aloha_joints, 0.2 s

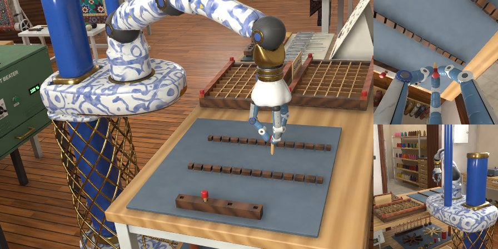R joints 31 63 5 43 -6 74 -27, 615 -318 135, 0 -2 -100, 100 -1 0, 9, tips 0 -13 146, 11 6 146, -11 6 147. Torso joints 579. Base. Camera 857 -1287 671, -39 81 -44, 92 38 -12
[0.550, 1.102, 0.091, 0.748, -0.097, 1.283, -0.475, 0.06, 0.000, -0.013, 0.146, 0.011, 0.006, 0.146, -0.011, 0.006, 0.147, 0.579, 0.000, 0.000, 0.000]

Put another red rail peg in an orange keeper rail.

[0.552, 1.104, 0.091, 0.744, -0.096, 1.286, -0.477, 0.00, 0.000, 0.002, 0.138, -0.008, -0.005, 0.133, 0.009, -0.005, 0.133, 0.579, 0.000, 0.009, 0.001]
